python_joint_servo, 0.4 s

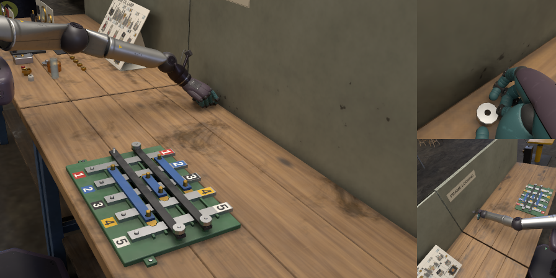R joints -23 103 -74 27 50 32 86, 862 66 -1, 42 24 -88, 51 -86 0, 24, tips 16 20 107, 17 75 108, 7 44 73, -10 40 66, -22 39 60. Torso joints 769. Base. Camera -18 -1391 702, 47 76 -45, 86 -50 5
arm.servo_j([-0.400, 1.795, -1.292, 0.473, 0.880, 0.551, 1.497])
arm.gripper.move(0.024)
arm.move_thumb(0.016, 0.020, 0.107)
arm.move_index(0.017, 0.075, 0.108)
arm.move_middle(0.007, 0.044, 0.073)
arm.move_ring(-0.010, 0.040, 0.066)
arm.move_little(-0.022, 0.039, 0.060)
torso.move(0.769)
base.move(0.000, 0.000, 0.000)

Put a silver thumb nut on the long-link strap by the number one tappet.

arm.servo_j([-0.398, 1.795, -1.286, 0.474, 0.882, 0.548, 1.486])
arm.gripper.move(0.018)
arm.move_thumb(0.017, 0.024, 0.107)
arm.move_index(0.017, 0.070, 0.108)
